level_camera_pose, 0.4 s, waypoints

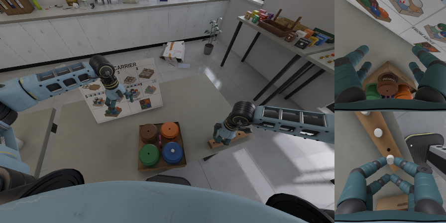R 259 553 213, 0 100 0, -18 0 -98, 9, tips 19 -12 130, 19 13 130, -19 6 128, -19 -6 128. L -236 478 365, 0 100 0, 63 0 77, 79, tips 19 48 131, 19 -47 131, -19 -48 131, -19 48 131. Base. Head 6 56. Camera 630, 0 83 56, 100 0 0
R565638303500600500482500402009t500500500i500500500m500500500r500500500 L441620341500600500563500577079t500500500i500500500m500500500r500500500 B500500500 E500500

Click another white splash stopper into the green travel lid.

R527621295500600500482500402000t500510496i500485493m500492495r500508495 Li500499500m500499500
